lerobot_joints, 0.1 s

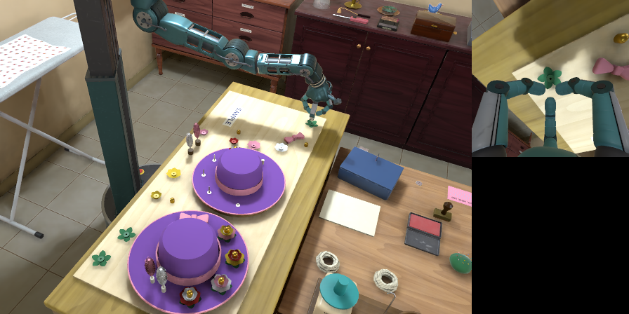R joints 22 68 32 19 -64 151, 699 -218 53, 0 1 -100, -100 -8 0, 19, tips 0 -18 136, 16 9 136, -15 9 136. Torso joints 616. Base. Camera 211 -1465 1001, 11 73 -68, 99 -10 5
{"j1.pos": 22.3, "j2.pos": 68.1, "j3.pos": 31.6, "j4.pos": 19.0, "j5.pos": -64.3, "j6.pos": 150.7, "grip.pos": 13, "thumb_x.pos": 0.0, "thumb_y.pos": -17.9, "thumb_z.pos": 136.2, "index_x.pos": 15.8, "index_y.pos": 9.1, "index_z.pos": 136.2, "middle_x.pos": -15.3, "middle_y.pos": 8.8, "middle_z.pos": 135.9, "t1.pos": 615.6, "forward.pos": 0.0, "left.pos": 0.0, "turn_left.pos": 0.0}

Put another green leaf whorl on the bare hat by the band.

{"j1.pos": 22.3, "j2.pos": 68.3, "j3.pos": 32.7, "j4.pos": 18.8, "j5.pos": -65.5, "j6.pos": 151.2, "grip.pos": 13, "thumb_x.pos": 0.0, "thumb_y.pos": -18.0, "thumb_z.pos": 136.3, "index_x.pos": 15.8, "index_y.pos": 9.5, "index_z.pos": 136.1, "middle_x.pos": -15.2, "middle_y.pos": 9.1, "middle_z.pos": 135.9, "t1.pos": 602.7, "forward.pos": 0.0, "left.pos": 0.0, "turn_left.pos": 0.0}
